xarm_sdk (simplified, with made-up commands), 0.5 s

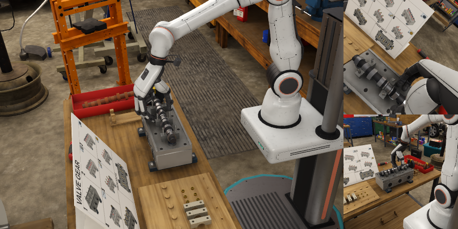R 542 -44 138, -32 0 -95, 94 15 -32, 52, tips 21 30 177, 34 103 178, 9 103 178, -14 57 92, -31 56 81. Base. Camera 758 1172 958, -17 -81 -56, -97 24 -5
arm.set_servo_cartesian([541.9, -44.4, 138.0, -161.6, -2.9, 98.2])
arm.set_gripper_position(324)
arm.move_thumb(21.1, 29.9, 176.6)
arm.move_index(33.6, 103.2, 178.5)
arm.move_middle(8.6, 103.2, 177.8)
arm.move_ring(-14.3, 57.2, 92.1)
arm.move_little(-31.1, 56.4, 81.3)
base.move(0.0, 0.0, 0.0)

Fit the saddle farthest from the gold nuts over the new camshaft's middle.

arm.set_servo_cartesian([541.2, -44.5, 140.7, -161.5, -2.9, 98.2])
arm.set_gripper_position(323)
arm.move_thumb(21.0, 30.1, 176.6)
arm.move_index(33.7, 103.8, 178.4)
arm.move_middle(8.5, 103.3, 177.7)
arm.move_ring(-14.1, 57.1, 94.0)
arm.move_little(-30.5, 55.3, 84.4)
base.move(0.0, -0.1, 0.0)
